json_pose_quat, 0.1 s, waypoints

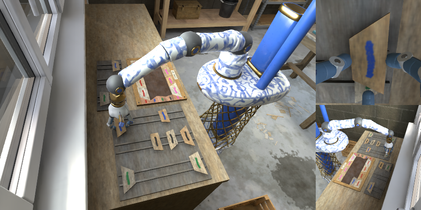R 679 163 36, 0 1 -100, 87 -49 0, 56, tips 0 -32 147, 29 17 147, -37 21 146. Base. Camera 702 687 781, -23 -61 -76, -96 25 10
{"arm": {"position": [0.679, 0.163, 0.036], "rotation": [0.002, -0.863, -0.505, -0.002], "gripper": 0.056, "thumb": [0.000, -0.032, 0.147], "index": [0.029, 0.017, 0.147], "middle": [-0.037, 0.021, 0.146]}, "base": [0.000, 0.000, 0.000]}

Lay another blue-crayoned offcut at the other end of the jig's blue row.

{"arm": {"position": [0.679, 0.163, 0.037], "rotation": [0.002, -0.863, -0.505, -0.003], "gripper": 0.053, "thumb": [0.000, -0.030, 0.147], "index": [0.027, 0.014, 0.147]}, "base": [0.000, -0.050, 0.001]}
